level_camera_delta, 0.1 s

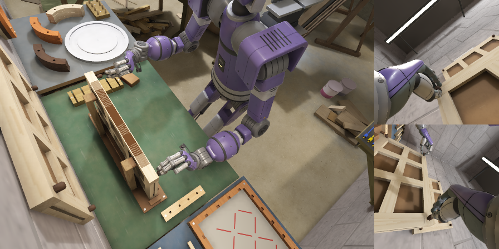R -211 651 587, -81 0 -58, 50 -50 -71, 0, tips 16 43 124, 24 53 125, 6 51 125, -10 41 61. L 19 652 206, -81 -8 -59, -7 100 -5, 7, tips 15 -36 124, 24 -58 125, 7 -58 125, -10 -43 56. Base. Camera 927, 13 85 50, 99 -15 0

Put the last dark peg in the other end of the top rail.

R500500500t500504499i499499499m500497498r500500500 L499500499500500500505t500503500i500497500m500497500r500500500 B500500500
